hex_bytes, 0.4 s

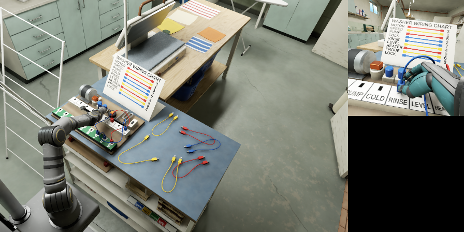R -330 1177 1071, -38 77 51, 72 -9 68, 6, tips 14 31 104, 19 51 106, 2 50 106. Base. Camera 2156, 9 73 68, 99 -12 0

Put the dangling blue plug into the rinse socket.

7D77E7826800800800FFF7FB7FD80C7FD7DD7EA7FD80780E800800800
